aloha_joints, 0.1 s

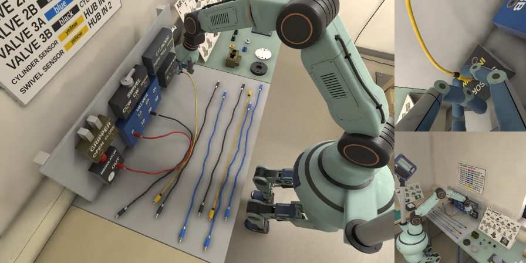R joints 20 35 77 14 41 -29, 614 -205 114, 33 -1 -95, 95 0 33, 18, tips 0 28 102, 12 1 144, -11 1 143. Torso joints 216. Base. Camera 312 435 787, 17 -49 -86, -94 -34 1
[0.357, 0.610, 1.345, 0.247, 0.719, -0.501, 0.13, 0.000, 0.028, 0.102, 0.012, 0.001, 0.144, -0.011, 0.001, 0.143, 0.216, 0.000, 0.000, 0.000]

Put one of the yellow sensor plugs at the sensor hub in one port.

[0.352, 0.618, 1.354, 0.249, 0.701, -0.501, 0.02, 0.000, 0.028, 0.102, -0.008, 0.000, 0.132, 0.008, 0.000, 0.133, 0.216, 0.000, 0.000, 0.000]
